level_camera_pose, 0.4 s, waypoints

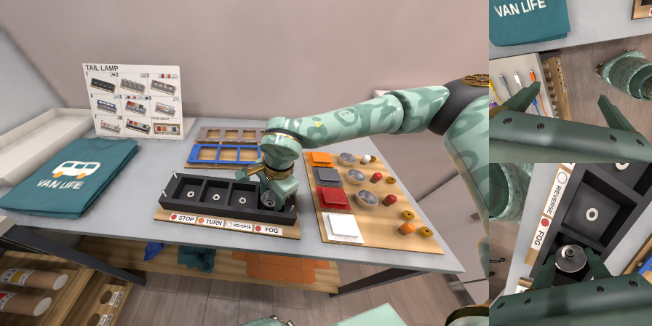R 74 403 253, 0 100 0, -54 0 84, 55. L -505 249 100, 0 100 0, 89 0 -46, 110. Base. Head -14 46. Camera 1243, 0 72 70, 100 0 0
R519601313500600500446500584055 L374562275500600500589500454110 B500500500 E500500

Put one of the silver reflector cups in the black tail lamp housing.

R519604313500600500446500584052 L374562275500600500589500455110
